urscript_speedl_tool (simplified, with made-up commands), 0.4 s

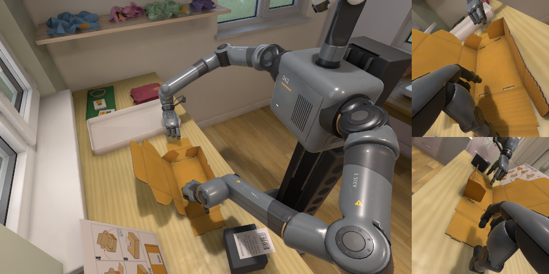R -170 748 804, 3 99 -14, 21 -14 -97, 21, tips 17 21 107, 26 73 109, 6 44 75, -13 40 66. L -50 737 427, 0 100 1, 66 1 -75, 70, tips 17 13 122, 29 -104 124, 6 -44 75, -13 -40 67. Base. Camera 783, -1 69 73, 100 2 0

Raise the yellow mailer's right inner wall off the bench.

right: speedl(in_tool([0.000, 0.000, 0.000, 0.00, 0.00, 0.00]), a=5)
right: rq_move(199)
right: set_thumb([0.000, 0.000, 0.000])
right: set_index([0.000, 0.000, 0.000])
right: set_middle([0.000, 0.000, 0.000])
right: set_ring([0.000, 0.000, 0.000])
left: speedl(in_tool([0.077, -0.187, 0.041, 0.00, 0.00, 0.46]), a=5)
left: rq_move(69)
left: set_thumb([0.000, 0.000, 0.000])
left: set_index([0.000, 0.000, 0.000])
left: set_middle([0.000, 0.000, 0.000])
left: set_ring([0.000, 0.000, 0.000])
set_base([0.000, 0.000, 0.000])
